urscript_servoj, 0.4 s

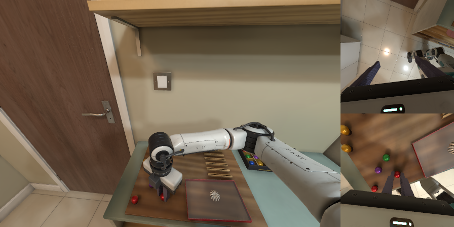R joints 73 31 -83 115 -104 94 -40, 374 -88 39, 0 0 -100, -85 -53 0, 21. L joints 123 98 -99 131 -77 110 -143, 271 400 196, 0 0 -100, 0 -100 0, 128. Torso joints 336. Base. Head -21 30. Camera 154 -32 530, 81 -31 -50, -36 -93 0
servoj([1.2709, 0.5346, -1.4512, 1.9986, -1.8208, 1.6464, -0.6914]) # right
rq_move(212) # right
servoj([2.1412, 1.7019, -1.7262, 2.2942, -1.3440, 1.9227, -2.5015]) # left
rq_move(0) # left
set_torso([0.336])
set_base([0.000, 0.000, 0.0000])
set_head([-0.3668, 0.5225])

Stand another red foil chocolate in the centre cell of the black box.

servoj([1.3153, 0.5402, -1.4113, 2.0177, -1.7587, 1.6897, -0.6817]) # right
rq_move(216) # right
set_base([0.000, 0.000, 0.0001])
set_head([-0.3652, 0.5234])
